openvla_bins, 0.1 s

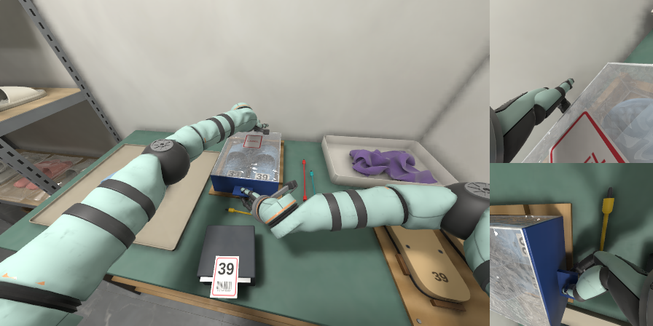R -3 90 514, -55 -50 67, 4 78 62, 0, tips 10 32 104, 19 44 106, 3 46 105. L 47 -117 716, 10 59 80, -25 79 -56, 0, tips 54 -81 67, 18 -51 80, 4 -69 93. Base. Head 11 30. Camera 1299, -4 -74 -67

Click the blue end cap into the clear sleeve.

128 128 127 128 128 128 6 128 127 128 128 129 128 128 129 128 128 124 124 128 128 128 0 128 128 128 128 127 128 128 128 128 128 128 128 128 128
